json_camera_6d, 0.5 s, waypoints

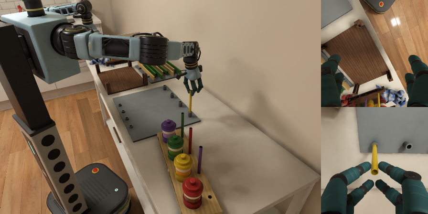R 166 -81 1094, 17 79 59, -42 -49 77, 11, tips 18 -13 131, 19 14 131, -19 9 131, -19 -9 131. L -409 -371 1336, 5 81 59, -100 0 9, 112, tips 19 66 131, 19 -66 131, -19 -66 131, -19 66 131. Base. Camera 707, -5 -83 -55
{"right": {"position": [0.166, -0.081, 1.094], "rotation": [-0.892, 0.379, -0.246, -0.418, -0.487, 0.767], "gripper": 0.011, "thumb": [0.018, -0.013, 0.131], "index": [0.019, 0.014, 0.131], "middle": [-0.019, 0.009, 0.131], "ring": [-0.019, -0.009, 0.131]}, "left": {"position": [-0.409, -0.371, 1.336], "rotation": [-0.071, 0.593, -0.802, -0.996, -0.003, 0.085], "gripper": 0.112, "thumb": [0.019, 0.066, 0.131], "index": [0.019, -0.066, 0.131], "middle": [-0.019, -0.066, 0.131], "ring": [-0.019, 0.066, 0.131]}, "base": [0.000, 0.000, 0.000]}

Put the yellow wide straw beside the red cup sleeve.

{"right": {"position": [0.165, -0.102, 1.080], "rotation": [-0.892, 0.379, -0.246, -0.419, -0.487, 0.767], "gripper": 0.000, "thumb": [0.018, -0.003, 0.127], "index": [0.019, 0.000, 0.125], "middle": [-0.019, -0.005, 0.125], "ring": [-0.019, 0.005, 0.125]}, "left": {"position": [-0.409, -0.371, 1.335], "rotation": [-0.071, 0.593, -0.802, -0.996, -0.003, 0.085], "gripper": 0.112, "thumb": [0.019, 0.066, 0.131], "index": [0.019, -0.066, 0.131], "middle": [-0.019, -0.066, 0.131], "ring": [-0.019, 0.066, 0.131]}, "base": [0.000, 0.000, 0.000]}
